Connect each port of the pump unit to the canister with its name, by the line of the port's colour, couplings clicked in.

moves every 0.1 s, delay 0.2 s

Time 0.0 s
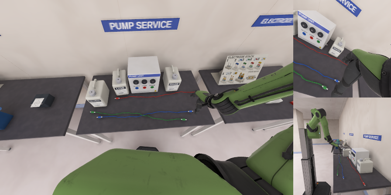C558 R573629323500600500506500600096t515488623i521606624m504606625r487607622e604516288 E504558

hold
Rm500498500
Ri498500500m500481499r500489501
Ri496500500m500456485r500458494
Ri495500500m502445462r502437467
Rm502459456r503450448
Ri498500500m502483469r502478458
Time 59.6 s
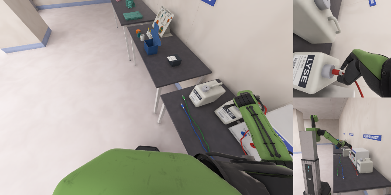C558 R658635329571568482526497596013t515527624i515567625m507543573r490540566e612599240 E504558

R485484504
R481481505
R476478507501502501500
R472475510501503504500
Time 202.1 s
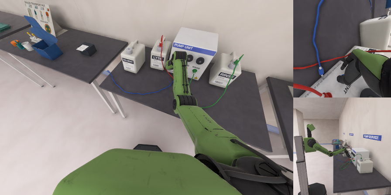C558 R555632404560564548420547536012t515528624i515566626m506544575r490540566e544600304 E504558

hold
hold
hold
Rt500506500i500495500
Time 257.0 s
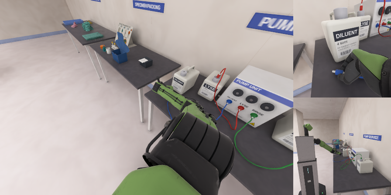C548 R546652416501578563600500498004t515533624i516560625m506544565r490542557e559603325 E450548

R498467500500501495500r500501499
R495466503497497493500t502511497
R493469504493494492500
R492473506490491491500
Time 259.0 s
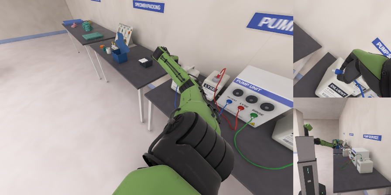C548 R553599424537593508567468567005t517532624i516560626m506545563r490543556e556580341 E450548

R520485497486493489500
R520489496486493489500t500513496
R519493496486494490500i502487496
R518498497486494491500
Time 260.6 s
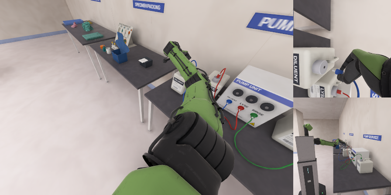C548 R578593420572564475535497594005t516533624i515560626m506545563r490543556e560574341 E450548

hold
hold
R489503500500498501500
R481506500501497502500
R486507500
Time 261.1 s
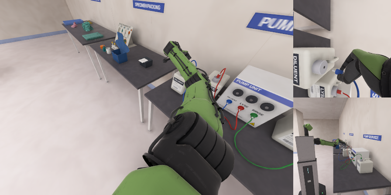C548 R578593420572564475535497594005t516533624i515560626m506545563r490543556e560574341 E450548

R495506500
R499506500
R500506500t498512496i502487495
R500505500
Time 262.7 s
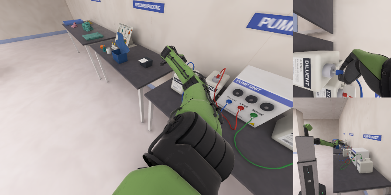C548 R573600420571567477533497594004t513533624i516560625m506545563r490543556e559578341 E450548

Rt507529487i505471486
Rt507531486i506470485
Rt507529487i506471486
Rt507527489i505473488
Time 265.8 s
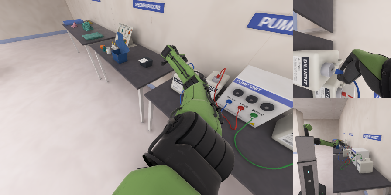C548 R574599420571566476534498594005t516533624i516560625m506545563r490543556e559577341 E450548

R500502500
R500502500
R499502500
R498502501
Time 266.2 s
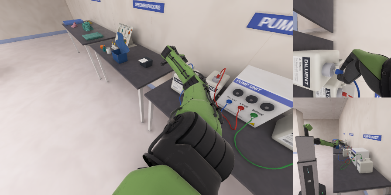C548 R574600420571566476534498594004t516533624i516560625m506545563r490543556e559578341 E450548

R498502501501499500500
R498502501t501517494i503482494
Rt502521493i504479492
R499502501t503524491i505476490
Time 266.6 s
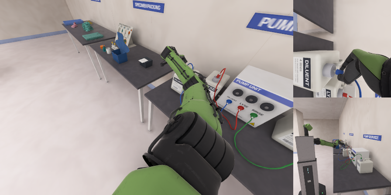C548 R573600420571566478533497594005t515533624i516560625m506545563r490543556e559578341 E450548

Rt503526489i505473487
Rt504527488i506472487
Rt504528488i506471486
R498501501500500501500t504527489i506472487
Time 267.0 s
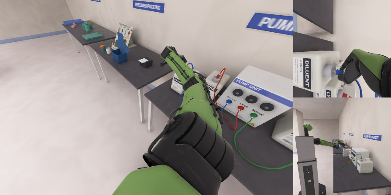C548 R573600421571566478532497595004t514534624i516560625m506545563r490543556e559578341 E450548

R497500502t503526489i505473488
R497500501500499501500t504524490i505475489
R498501501t503522491i504477490
R498502500t503521492i504478491
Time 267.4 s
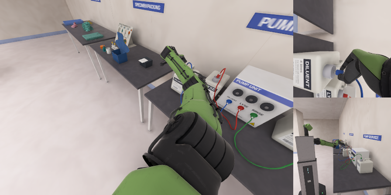C548 R572600421571567478532497595004t514534624i516560625m506545563r490543556e558578341 E450548

R499503500t503520492i502478491
R499505499
R500504499t506519493i504479492
R500504500t506520493
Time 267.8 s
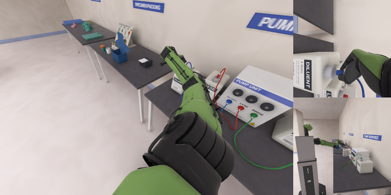C548 R572601421571567479532497595004t513534623i515560625m506545563r490543556e558578341 E450548

R501505500i504478491
hold
hold
hold
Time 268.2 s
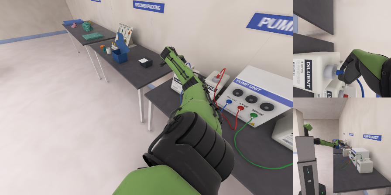C548 R572601421571567479532497595004t514534624i515560625m506545563r490543556e558579341 E450548

R500503500t505522492i504478491
Rt505523491i504477490
hold
hold
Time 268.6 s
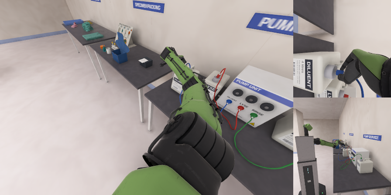C548 R572601421571567479532497595004t514534623i518560626m506545563r490543556e558579341 E450548

Rt505521492i497476489
R500503499499500500500t507523491i495475488
Rt505515495i497482493
R501500500t502503499i505495499
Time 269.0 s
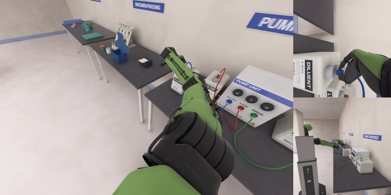C548 R572602421571567479532497595003t512534623i518559625m506545563r490543556e559579341 E450548

Rt501500500i506500500
Rt500498500i504501500
Rt500498500i502503500
Ri502503500
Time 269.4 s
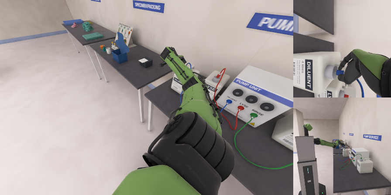C548 R572602421571567478532497595005t513532624i524560626m506545563r490543556e558579341 E450548

R500497500501501500500t501498500i497503500m500499504r500499504
R501489499505503501500t502498500i497502500
R502484499508505501500t501499500r500499503
R502487499508505501500i498501500m500500502r500499502
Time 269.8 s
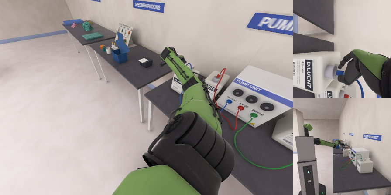C548 R572600421570568479534495594009t514530624i523564626m506544566r490542559e559578341 E450548

R501492499507504501500i497501500m500500504r500499504
Rt501499501i496501500m500500506r500499505
Ri497501500m500500505r500499504
Ri497501500m500500503r500500503
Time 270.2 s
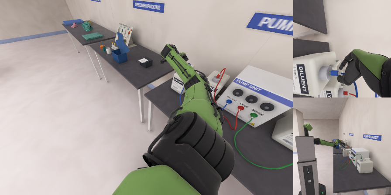C548 R573596421568571482539486591010t514529624i519565626m506544570r490541563e560576341 E450548

Ri497500500m500500502r500500502
Rt500506500i498495500
hold
Rt500506500i500493500
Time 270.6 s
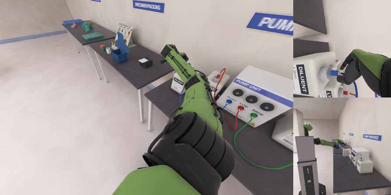C548 R573596421568571481539486591010t515529625i516564626m506544574r490540566e560576340 E450548

Rt501508498i501491498r500500499
Rt500502500i500498500r500499500
Rr500500501
Rr500500501
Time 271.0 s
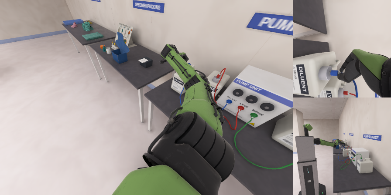C548 R573596421568571481539486591000t515536624i516556625m506544574r490540566e560576340 E450548

hold
hold
hold
Rt500501499
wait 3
R499501499
R499502499
R500504500
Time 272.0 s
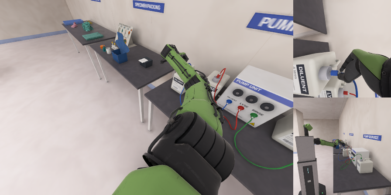C548 R573597421568571481539486591000t515536624i516558626m506544574r490540567e560576340 E450548

R500505500
R500504500
R500503500t501500501
Ri500499499
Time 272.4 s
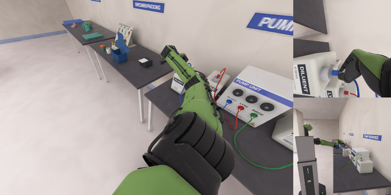C548 R573598421568571482539486591000t514536624i516558626m506544574r490540567e560577340 E450548

Rt502499501
hold
Rt502503499i500497499r500500499
Rt502508498i501492498m500500498r500500498
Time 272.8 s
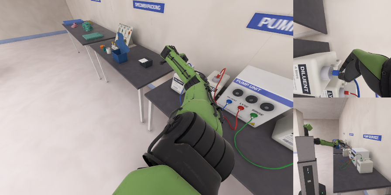C548 R573598421568571482539486591000t513536624i516558625m506544574r490540567e560577341 E450548

R500503500m500500497r500500497
R500504500m500500497
R500505500i501492497m500500498r500501498
R500507500t503508498i502490497m500500498r500501498
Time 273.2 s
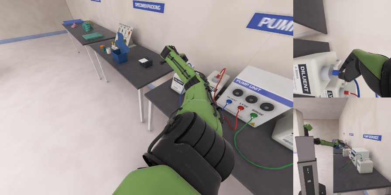C548 R573598421568571482539486591000t513538624i516557626m506544572r490540564e561577341 E450548

R499509500t503509497i502489496m500500497r500501498
R499511500t503510497i502488496m500500497r500500497
R500512500t503510496i502487495m500500497r500500497
R500513501499501501500t503512496i502485495m500500497
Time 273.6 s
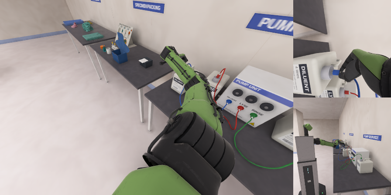C548 R573598421568571482539485591000t513539624i516558626m506544569r490541561e561577341 E450548

R500514501t503511496i502485495m500500497r500501497
Rt504512496i503483494m500500497
Rt504510496i503484494m500500497r500501498
Rt504509497i503484495m500501498
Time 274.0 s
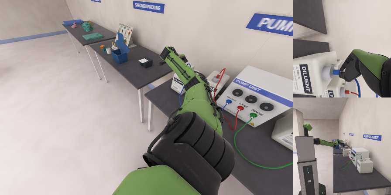C548 R572599421568571483539484591000t513541623i515559626m506544565r490542557e561578341 E450548

Ri502485495r500501499
Rt504510497i503484495
Rt504509497
Rt503508497i502485495
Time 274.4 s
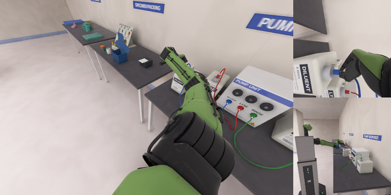C548 R572599421568571483539484591000t513542623i515560626m506545563r490543556e561578341 E450548

R500513502498500501500t503507498
Rt503506498i502487496
R499514503
Rt503506498
R499511500t503505498i502488496
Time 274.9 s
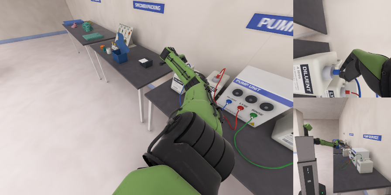C548 R572600421568571483539485591000t513541623i515560626m506545563r490543556e561578341 E450548

R500512500
R501512501t503505499i502486496
Rt504508498i503483495
R501512502t504512495i504479492
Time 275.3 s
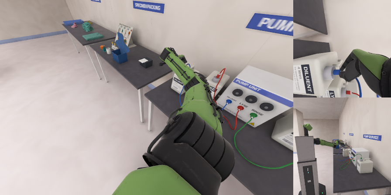C548 R572600421568571483539485591000t512542622i515561626m506545563r490543556e561578341 E450548

R501512502498500501500t504510496i503481493
Rt504507498i503484495
Ri503484495
Rt504509497i503483494
Rt504507497i503484495
Rt503505498i502486496
hold
R500511502t504506498
R501507501
R501504501
R502500501t503505499i502487496
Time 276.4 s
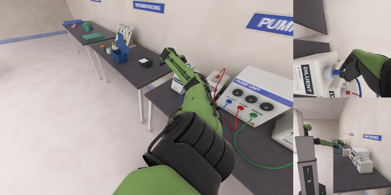C548 R572600421568571483539485591000t513542623i515560626m506545563r490543556e561578341 E450548

R502498500t503505499i502488496
R501496500t502505499i501490497e500498501
R501495499500500500500t501504499i501492498
R500494499t501503499i501495499m500499501r500499501
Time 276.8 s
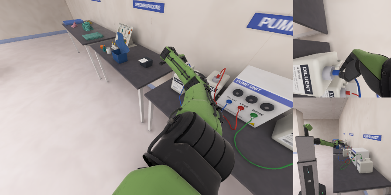C548 R572601420568571481539486591000t514539624i516557626m506545563r490543556e560579340 E450548

R500494500m500499503r500499503
Rt500503499i501497499m500499504r500499503
Ri500498499m500499504r500499504
Rt499501500m500500504r500499503
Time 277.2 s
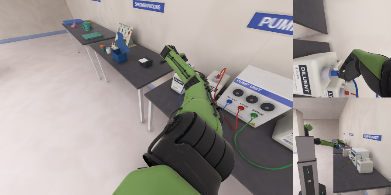C548 R572598420568571482539486591000t516539624i516555626m507544564r490542557e560577340 E450548

Ri500499500m500500503r500499503
R501501499t499500500
R501503500t499496500i499504500m500500502r500499502
R501505500t499490500i499509500m500500504r500499503
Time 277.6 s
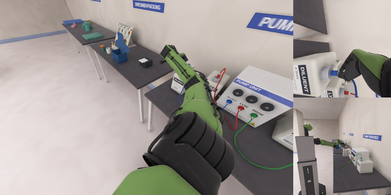C548 R572597421568571482539486591000t516539624i516555625m507544570r490541562e560577340 E450548

R501505500t500488500i499511500m500500502r500500503
Rt500491500m500500502
Rm500500501r500500501
R497498500
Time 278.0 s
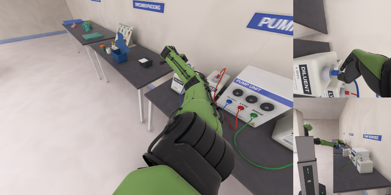C548 R573599421568571481539486591010t515529624i516564625m507544573r490540565e560577340 E450548

R493492502501498501500
R489487503501497502500
R485482503502496503500
R480479504502495504500
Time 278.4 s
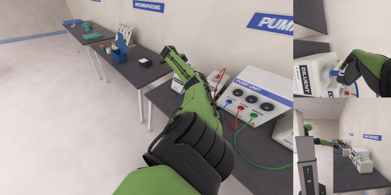C548 R571597421567572483538486592014t515527624i515566625m507544574r490540566e559577341 E450548

R475477505503493505500
R469476504505491504500
R464477498505491503500
R461479490505492503500
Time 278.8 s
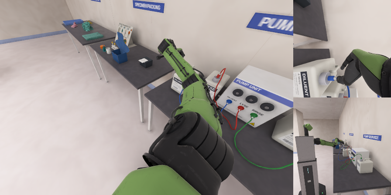C548 R561588424564577492530484594014t515527624i515566625m507544574r490540566e556576342 E450548

R462481484504493502500
R466482481503493502500
R471484482503494502500
R476487484503495502500
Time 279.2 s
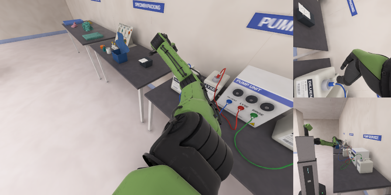C548 R545579419561579506519479596014t515527624i515566625m507544574r490540566e554577343 E450548

R481490486502496501500
R486493488501497501500
R493496494
hold
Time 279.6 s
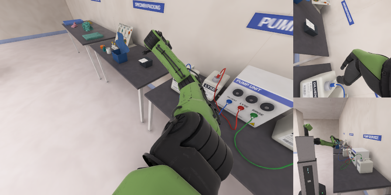C548 R535573413558580514512475596014t515527624i515566625m507544574r490540566e553578343 E450548

hold
hold
hold
hold
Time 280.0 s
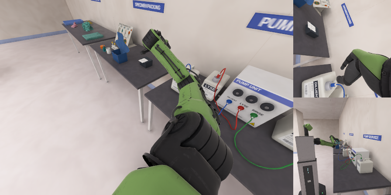C548 R534573412558580514512475596014t515527624i515566625m507544574r490540566e552578343 E450548

hold
hold
hold
hold
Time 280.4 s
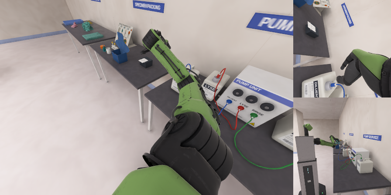C548 R534573412558580514512475596014t515527624i515566625m507544574r490540566e552578343 E450548

hold
hold
hold
hold
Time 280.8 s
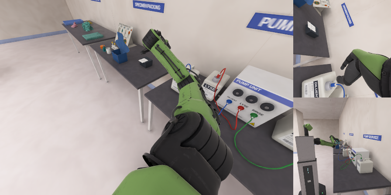C548 R534573412558580514512475596014t515527624i515566625m507544574r490540566e552578343 E450548

done
